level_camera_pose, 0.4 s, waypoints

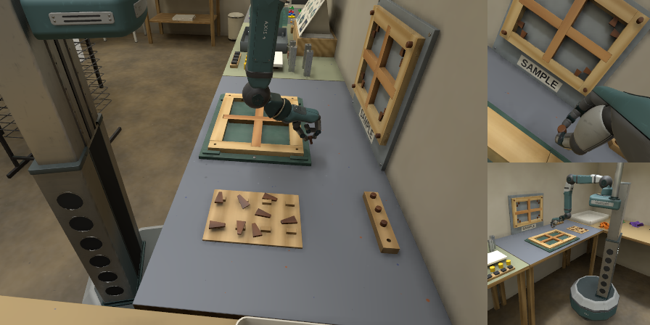R 212 498 773, 32 94 14, 95 -31 -9, 3, tips 15 33 124, 16 59 125, 7 44 66. Base. Camera 1366, 1 62 79, 100 -1 0
R553625443532594514595469491003t500500500i500500500m500500500 B500500500

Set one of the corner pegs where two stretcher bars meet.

R549624441537587533589477462000t500504499i501496499
